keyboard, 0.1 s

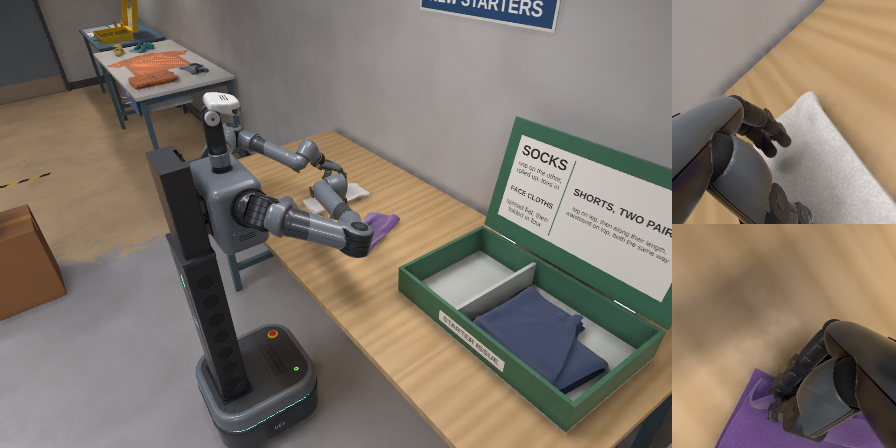R -22 1045 1431, 51 75 -43, -57 66 48, 0, tips 16 33 123, 24 49 124, 6 47 124, -13 48 121. L -67 1003 1777, 0 100 1, -86 0 -51, 62, tips 16 -8 124, 27 -86 125, 6 -86 125, -16 -86 121. Base. Camera 1076, -3 56 83, 100 6 0

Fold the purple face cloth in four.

R> d1 r4 i1 j1
